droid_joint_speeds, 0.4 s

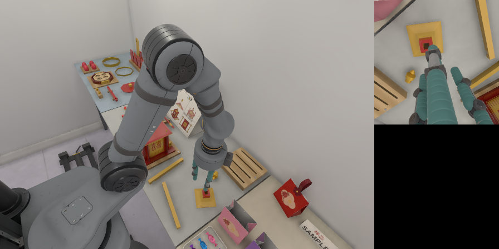R joints -17 30 20 136 -7 28 65, 459 -12 862, -1 0 -100, -100 -8 1, 50. Torso joints 721. Base. Camera 165 -252 1505, 45 56 -70, 80 -59 5

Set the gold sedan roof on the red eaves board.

[0.05, 0.10, 0.34, -0.02, 0.13, -0.37, 0.13, 0.61, 0.000, 0.000, 0.000, 0.000]
